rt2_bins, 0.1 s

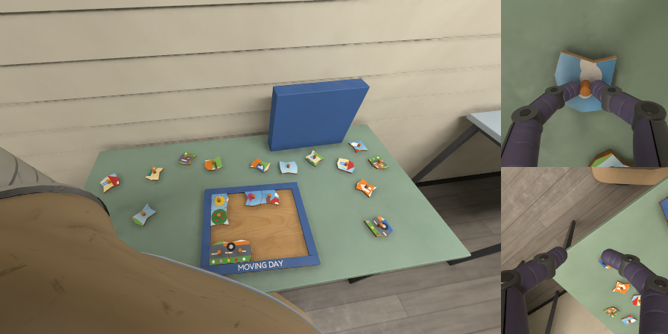R 320 -289 326, 0 0 -100, 0 100 0, 33, tips 0 -25 146, 0 25 146. L -3 591 33, 1 0 -100, 74 68 1, 7, tips 0 13 147, 0 -11 147. Base. Head 31 52. Camera 82 41 628, 53 32 -78, 52 -85 0

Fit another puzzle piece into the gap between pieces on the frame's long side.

0 128 128 128 128 128 128 186 128 128 128 128 128 128 133 123 136 128 129 128 255 128 128 128 128 128 128 128 128 128 128 128
